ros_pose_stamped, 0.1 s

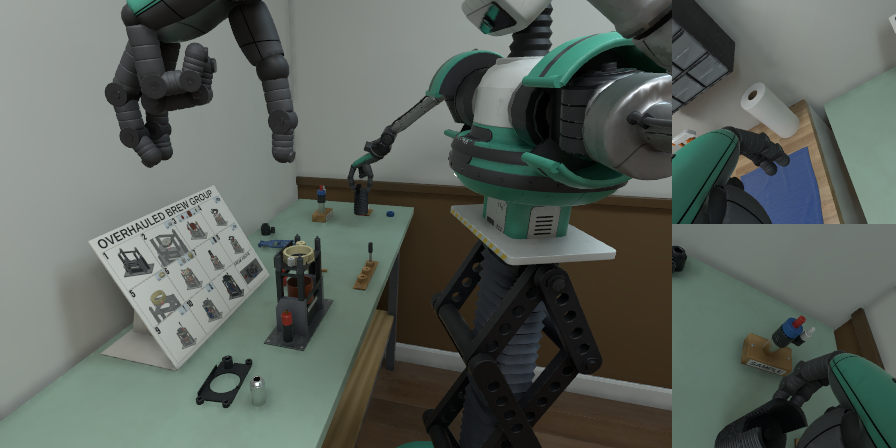R 185 -720 158, 0 0 -100, 73 -68 0, 46, tips 15 16 124, 24 76 125, 7 78 125, -10 41 57, -22 41 52. L 458 416 504, 0 0 -100, -98 18 0, 80, tips 15 1 124, 24 -94 126, 7 -95 126, -10 -40 66, -22 -39 59. Base. Camera 397 722 551, -8 -94 -35, -100 9 -2
right_pose: {position: {x: 0.1848, y: -0.7203, z: 0.1580}, orientation: {x: 0.917, y: 0.399, z: 0.000, w: 0.000}}
right_gripper: {position: 0.0459}
right_thumb: {thumb_x: 0.0152, thumb_y: 0.0159, thumb_z: 0.1242}
right_index: {index_x: 0.0243, index_y: 0.0761, index_z: 0.1251}
right_middle: {middle_x: 0.0066, middle_y: 0.0775, middle_z: 0.1251}
right_ring: {ring_x: -0.0097, ring_y: 0.0414, ring_z: 0.0571}
right_little: {little_x: -0.0218, little_y: 0.0414, little_z: 0.0517}
left_pose: {position: {x: 0.4582, y: 0.4160, z: 0.5042}, orientation: {x: 0.642, y: -0.767, z: 0.001, w: 0.002}}
left_gripper: {position: 0.0805}
left_thumb: {thumb_x: 0.0149, thumb_y: 0.0010, thumb_z: 0.1244}
left_index: {index_x: 0.0242, index_y: -0.0945, index_z: 0.1256}
left_middle: {middle_x: 0.0066, middle_y: -0.0946, middle_z: 0.1258}
left_ring: {ring_x: -0.0098, ring_y: -0.0405, ring_z: 0.0657}
left_little: {little_x: -0.0216, little_y: -0.0394, little_z: 0.0591}
base: {forward: 0.0000, left: 0.0000, turn_left: 0.000}

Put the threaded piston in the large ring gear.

right_pose: {position: {x: 0.1976, y: -0.6894, z: 0.1817}, orientation: {x: 0.877, y: 0.481, z: 0.000, w: -0.004}}
right_gripper: {position: 0.0310}
right_thumb: {thumb_x: 0.0164, thumb_y: 0.0384, thumb_z: 0.1193}
right_index: {index_x: 0.0229, index_y: 0.0654, index_z: 0.1233}
right_middle: {middle_x: 0.0064, middle_y: 0.0657, middle_z: 0.1222}
right_ring: {ring_x: -0.0098, ring_y: 0.0423, ring_z: 0.0563}
right_little: {little_x: -0.0216, little_y: 0.0418, little_z: 0.0512}
left_pose: {position: {x: 0.4586, y: 0.4158, z: 0.5041}, orientation: {x: 0.642, y: -0.767, z: 0.001, w: 0.002}}
left_gripper: {position: 0.0806}
left_thumb: {thumb_x: 0.0150, thumb_y: 0.0012, thumb_z: 0.1243}
left_index: {index_x: 0.0241, index_y: -0.0946, index_z: 0.1256}
left_middle: {middle_x: 0.0066, middle_y: -0.0948, middle_z: 0.1258}
left_ring: {ring_x: -0.0099, ring_y: -0.0408, ring_z: 0.0656}
left_little: {little_x: -0.0215, little_y: -0.0394, little_z: 0.0591}
base: {forward: 0.0000, left: 0.0001, turn_left: 0.000}
